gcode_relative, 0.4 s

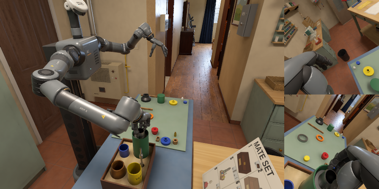R 501 -464 192, 0 4 -100, 34 94 3, 31, tips 16 22 123, 26 69 125, 6 69 124, -13 42 57. L 567 215 376, 0 0 -100, -100 0 0, 96, tips 17 13 122, 29 -106 123, 6 -107 125, -18 -107 121. Base. Camera 589 -1009 663, -12 88 -46, 99 11 -4

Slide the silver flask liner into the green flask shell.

T1 G91 G1 X0.6 Y0.1 Z-2.2 A0.0 B0.0 C0.0 S16.3
T1 M100 (thumb) 1.3 0.3 0.8
T1 M100 (ring) -0.1 1.0 0.1
